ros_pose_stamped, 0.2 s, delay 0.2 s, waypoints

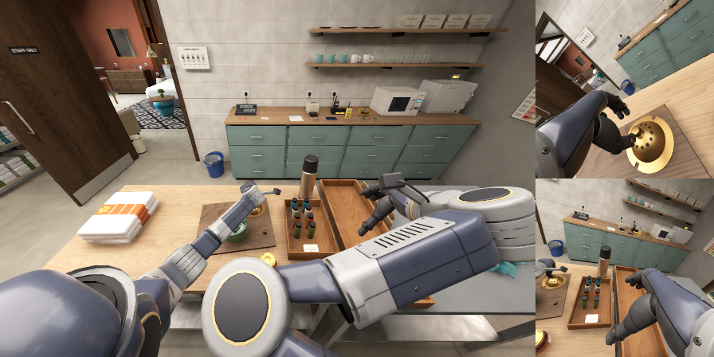R 483 -87 1280, 18 37 -91, 98 -6 17, 96, tips 15 -12 123, 21 106 124, 4 106 125, -13 107 122, -28 104 102. L 699 329 995, 25 16 -96, -79 -53 -29, 36, tips 15 -22 124, 24 -73 125, 6 -73 125, -10 -41 66, -22 -39 60. Base. Camera 116 32 1612, 74 28 -61, 35 -94 0
right_pose: {position: {x: 0.4833, y: -0.0871, z: 1.2805}, orientation: {x: -0.700, y: -0.683, z: -0.195, w: 0.072}}
right_gripper: {position: 0.0960}
right_thumb: {thumb_x: 0.0149, thumb_y: -0.0120, thumb_z: 0.1231}
right_index: {index_x: 0.0211, index_y: 0.1056, index_z: 0.1242}
right_middle: {middle_x: 0.0039, middle_y: 0.1063, middle_z: 0.1253}
right_ring: {ring_x: -0.0126, ring_y: 0.1067, ring_z: 0.1216}
right_little: {little_x: -0.0282, little_y: 0.1044, little_z: 0.1022}
left_pose: {position: {x: 0.6988, y: 0.3290, z: 0.9948}, orientation: {x: -0.873, y: 0.465, z: -0.071, w: 0.130}}
left_gripper: {position: 0.0361}
left_thumb: {thumb_x: 0.0151, thumb_y: -0.0215, thumb_z: 0.1240}
left_index: {index_x: 0.0237, index_y: -0.0725, index_z: 0.1252}
left_middle: {middle_x: 0.0063, middle_y: -0.0727, middle_z: 0.1250}
left_ring: {ring_x: -0.0097, ring_y: -0.0406, ring_z: 0.0663}
left_little: {little_x: -0.0217, little_y: -0.0391, little_z: 0.0599}
base: {forward: 0.0000, left: 0.0000, turn_left: 0.000}

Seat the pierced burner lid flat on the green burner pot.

right_pose: {position: {x: 0.4836, y: -0.0866, z: 1.2808}, orientation: {x: -0.700, y: -0.684, z: -0.195, w: 0.072}}
left_pose: {position: {x: 0.6977, y: 0.3292, z: 0.9703}, orientation: {x: -0.871, y: 0.470, z: -0.068, w: 0.128}}
left_gripper: {position: 0.0365}
left_thumb: {thumb_x: 0.0152, thumb_y: -0.0212, thumb_z: 0.1240}
left_index: {index_x: 0.0237, index_y: -0.0728, index_z: 0.1253}
left_middle: {middle_x: 0.0062, middle_y: -0.0729, middle_z: 0.1251}
left_ring: {ring_x: -0.0098, ring_y: -0.0406, ring_z: 0.0664}
left_little: {little_x: -0.0215, little_y: -0.0392, little_z: 0.0600}
base: {forward: 0.0002, left: 0.0001, turn_left: 0.000}
